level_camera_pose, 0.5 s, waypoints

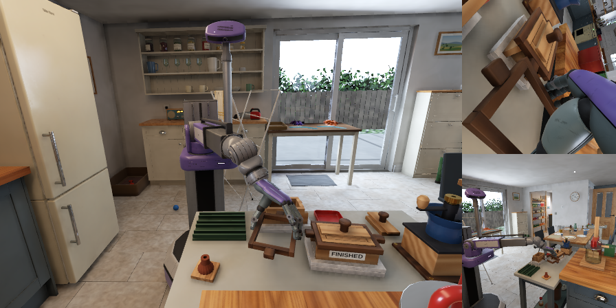R 112 365 521, -14 91 -38, 94 1 -34, 93, tips 15 -13 121, 21 109 116, 4 107 122, -13 101 119, -29 99 100. Base. Camera 458, -1 28 96, 100 2 0
R528591380486591462594501466093t500500500i500500500m500500500r500500500l500500500 B500500500

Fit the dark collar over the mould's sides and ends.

R532587393473592473574503433091t498510501i500489503m500492501 B500499500
